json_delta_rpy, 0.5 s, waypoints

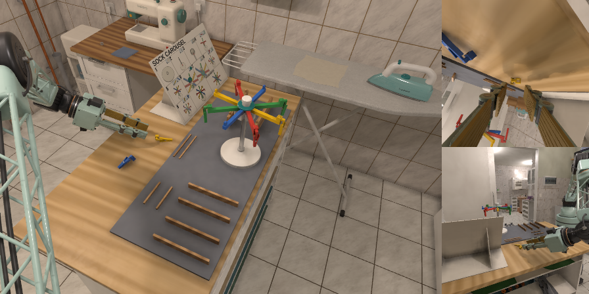R 868 254 895, 25 -85 -47, 93 35 -13, 43. Base. Camera 70 -247 1726, 68 15 -72, 24 -97 3

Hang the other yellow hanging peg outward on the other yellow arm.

{"arm": {"position": {"x": 11.7, "y": -39.7, "z": -23.5}, "rotation": {"roll": -1.7, "pitch": 1.6, "yaw": 2.3}}, "base": {"forward": 0.0, "left": -0.1, "turn_left": 0.0}}
